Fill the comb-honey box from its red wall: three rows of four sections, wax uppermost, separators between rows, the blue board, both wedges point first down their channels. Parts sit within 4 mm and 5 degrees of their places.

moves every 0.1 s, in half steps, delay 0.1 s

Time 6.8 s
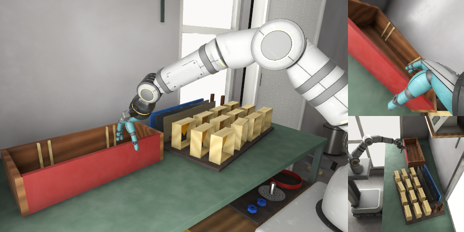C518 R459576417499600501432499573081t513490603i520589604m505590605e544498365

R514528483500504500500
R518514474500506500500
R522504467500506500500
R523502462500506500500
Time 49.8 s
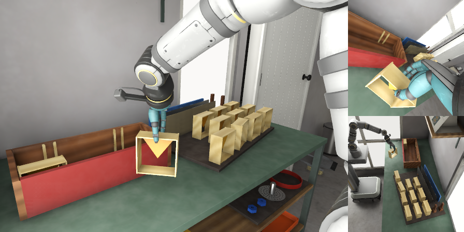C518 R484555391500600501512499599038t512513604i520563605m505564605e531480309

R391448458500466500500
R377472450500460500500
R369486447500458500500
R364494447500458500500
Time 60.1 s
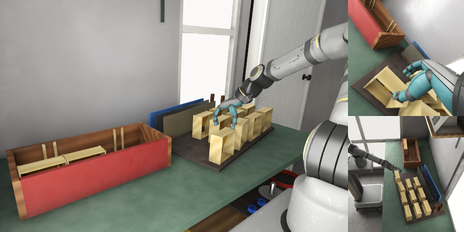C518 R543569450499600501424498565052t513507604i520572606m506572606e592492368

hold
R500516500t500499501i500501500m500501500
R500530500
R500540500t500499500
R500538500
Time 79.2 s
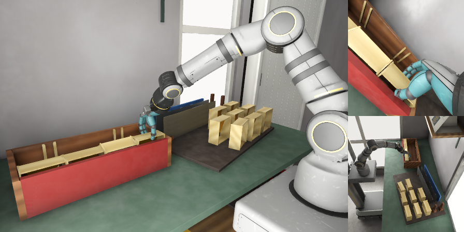C518 R474575435501600502438499579038t513514604i519565605m506564605e558491396

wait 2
R502502501t500503500i500498500m500498500
R502500501t500500501i500499500m500499500
Rt500499500i500501500m500501500
R500496500t500498500i500502500m500502500
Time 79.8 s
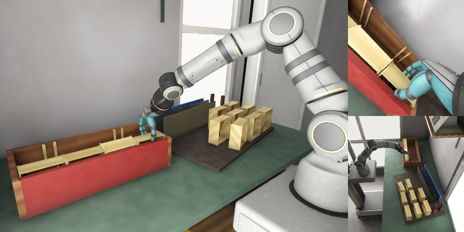C518 R474575435501600502438499578039t512514605i520565605m506565605e558491396

R500486500t500497500i500503500m500502500
R502472501t500496500i500503500m500503500
R502454504t500494500i500504500m500505500
R503446509500498500500t500496500
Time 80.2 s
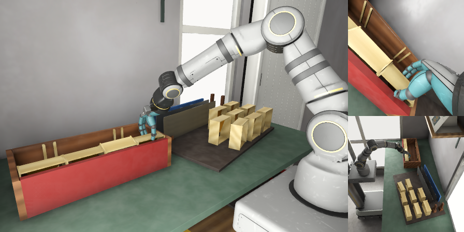C518 R474574435501600502438499579044t512511605i520568605m506568605e558490396

R507454529
R511468551500494500500
R518484584499492502500
R523492612501488503500
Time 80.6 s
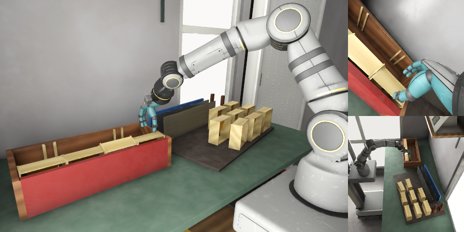C518 R475567438501600502437499578051t512507605i520571605m506572605e561489396

R529496636501486503500
R532498649501486503500
R533498655501484503500e528568587
R532500657502484504500e525580587
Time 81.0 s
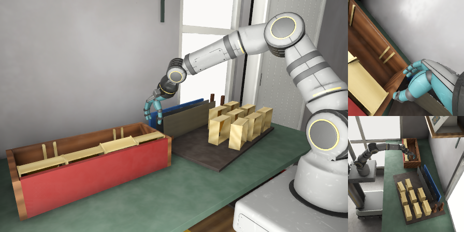C518 R478566456500600502432499574051t512507605i520571605m506572605e564494404

R534500653502484504500e519590583
R532500645502486504500
R530500624501488503500
R524500596
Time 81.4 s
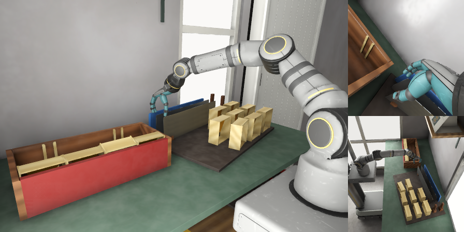C518 R482566479498600502426497568052t512507605i520571605m506572605e567506417

R516502562502494501500
hold
hold
hold
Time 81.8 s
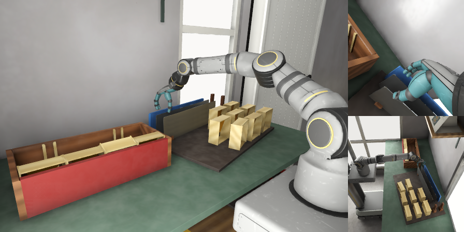C518 R485566491497600502424497565052t512507605i520571605m506572605e565516422

R502498501
hold
R499498497t500499500i500502500m500501500
R491500474500502500500
R480500448500504500500
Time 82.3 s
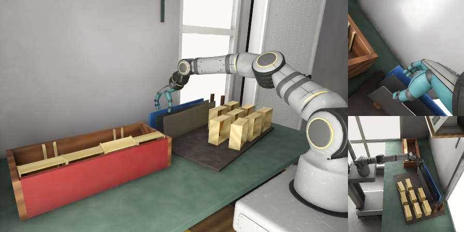C518 R485566491497600503424496565053t512507605i520572605m506572605e565516422

R466500412498506499500
R458500384498508499500
R451502365498510499500
R451502355498512499500e479426438
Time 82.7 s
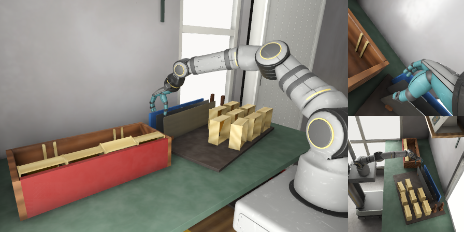C518 R480566479498600502426497567054t512507605i520573605m506573605e566509418

R448502352498512499500
R447502350498512499500
R447502350498510499500
R446502352498510499500
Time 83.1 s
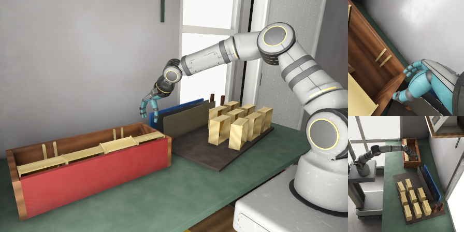C518 R472567456498600502430497571054t512507605i520573605m506573605e562498408

R446500352497510501500
R446500352498512499500
R448500356500512500500e459490446
R450502363500510500500
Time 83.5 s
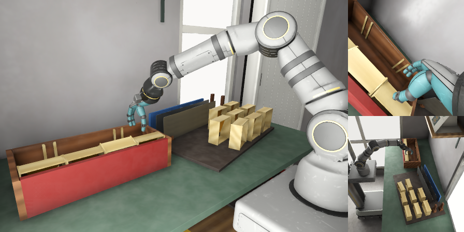C518 R464567434499600501434498575054t512507605i520573605m506573605e555493398

R458502384500508500500
R466500407500506500500
R479500442
hold
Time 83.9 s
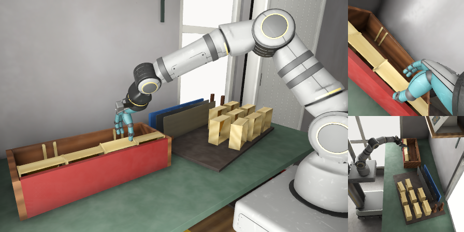C518 R457567417499600502437498578054t512507605i520573605m506573605e550493391

R498500489497502501500
hold
hold
R502498501500500500500
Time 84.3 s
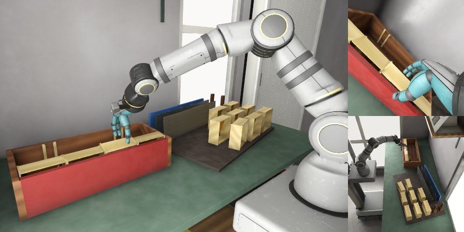C518 R456568414499600501438499578054t512507605i520573605m506573605e549493390

R502500501
R500510500
R500522500
R500528500
R499526502
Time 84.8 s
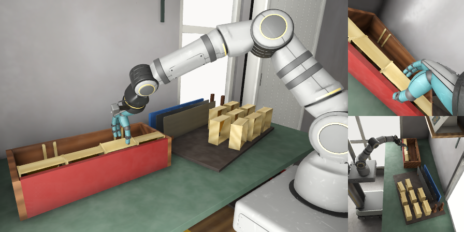C518 R456569414499600501438499578054t512507605i520573605m506573605e548493390

R499518504
R496510507
R492504512
R488500518
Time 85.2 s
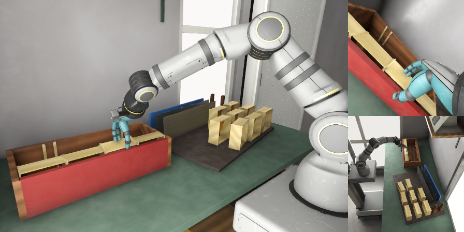C518 R456572414499600501438498578054t512507605i520573605m506573605e547494390

R484500523
R482502526
R481504528m499500500
R481504528
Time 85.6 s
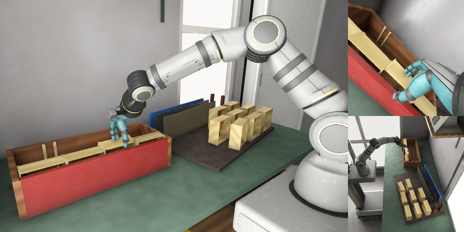C518 R454572417499600501438498578054t512507605i520573605m506573605e545496392

R481506528
R482506526
R484506523
R487502520
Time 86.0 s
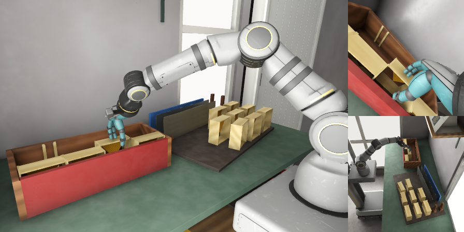C518 R451573420499600501438499578054t512507605i520573605m505572605e543500394

R489496517m501501500
R492490516
R485490522m501502501
R482492526
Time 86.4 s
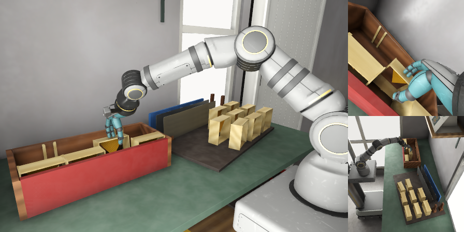C518 R448573423499600501438498578054t512507605i520573605m505572605e542502394

R483496525
hold
hold
hold
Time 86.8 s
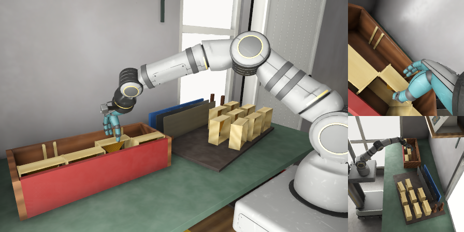C518 R446572426499600501438499578054t512507605i520573605m506573606e540505396

hold
hold
hold
R502506501
R502514501
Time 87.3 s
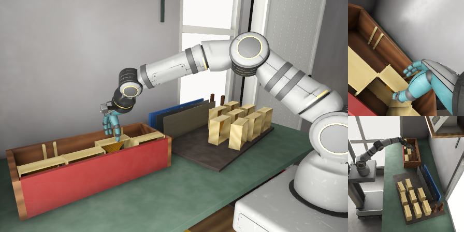C518 R446572427499600501438499578054t512507605i520573605m506573606e540505396

R502520501
R502522501
hold
hold
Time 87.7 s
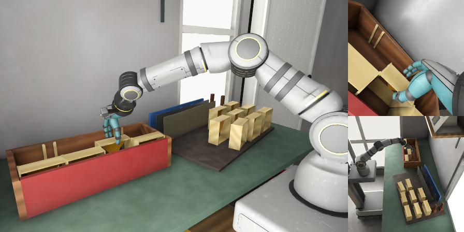C518 R446575427499600501438499578054t512507605i520573605m506573606e539505396

hold
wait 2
Rt500504500i500494501m500495500
hold
Rt500504500i500495500m500495500
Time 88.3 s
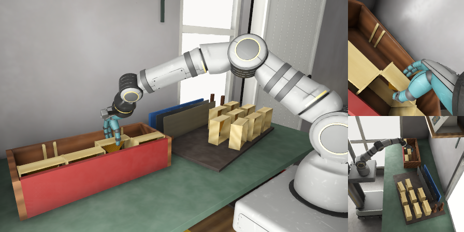C518 R446576427499600501438499578053t512507605i520572605m506572606e539506396

Rt500504500i500496500m500494500
Rt500504500i500496500m500494500
Rt500504500
Rt500501500m500499500
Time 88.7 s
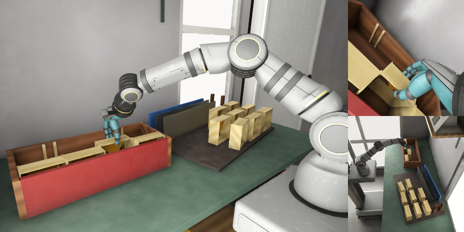C518 R446576427499600501438499578041t512512605i520565606m506565606e539506396

Rt501505499i500497499m499498499
Rt501507499m499497499
Rt501508499i500496499m500495499
Rt500507499
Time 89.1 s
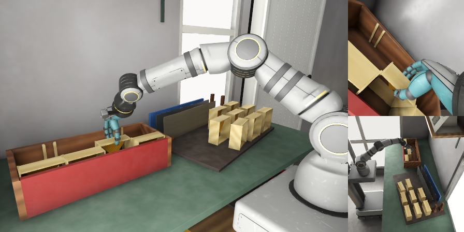C518 R446576427499600501438499578038t513513604i520564605m506564606e539506396

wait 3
R503498499
R504498498
R508496496
R510494492
R510494492
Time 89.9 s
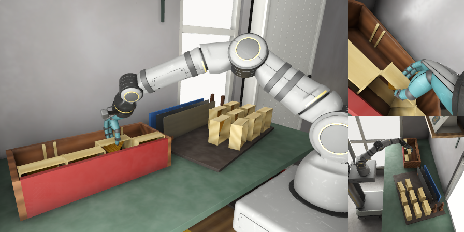C518 R446575426499600501438498578038t513513604i520564605m506564606e539505396

hold
hold
hold
hold
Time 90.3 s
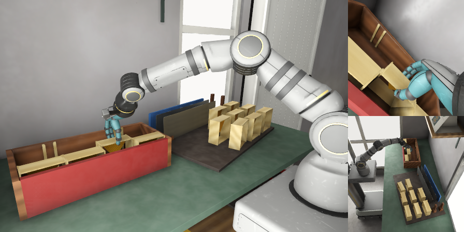C518 R447575425499600501438498578038t513513604i520564605m506564606e540504395

R510498492
R518498483498502499500
R524500475
R526500472e518478495
R525502474
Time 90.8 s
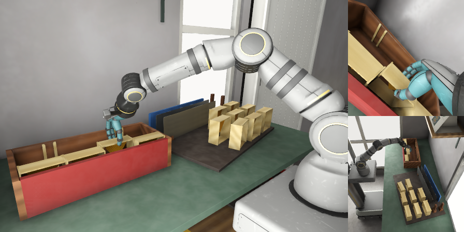C518 R449575423499600501438499579038t513513604i520564605m506564606e541502394

R523504477
R516504484
hold
hold
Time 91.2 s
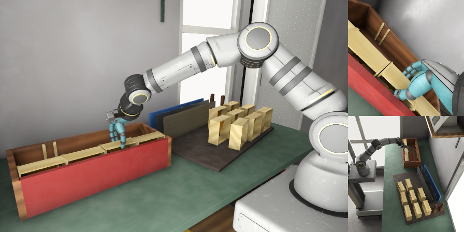C518 R452576419500600501439499579038t513513604i520564605m506564606e543499394

hold
hold
Rt500503500i500497500m500497499
Rt500499500i500499500m500499500
Ri500501500m500501500
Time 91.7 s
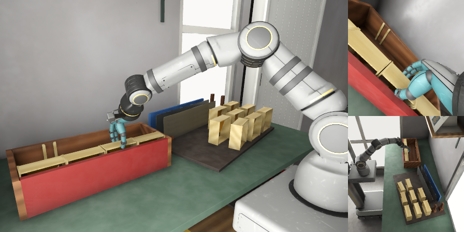C518 R452576419500600501439499579038t513514604i520565605m506565606e543499393

Rt500497500i500501500m500501500
Rt500496500i500502500m500502500
Rt500495500i500502500m500502500
Rt500491500i500505499m500506499
Rt500489501i500504500
Rt500487501m499503500
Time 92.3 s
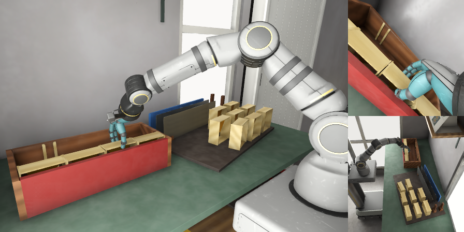C518 R452576419500600501439499579042t513514604i520569605m506569606e543499393

R501500498t500486500m499500500
Rt500485500
Rt500484500
R502500497t500483499
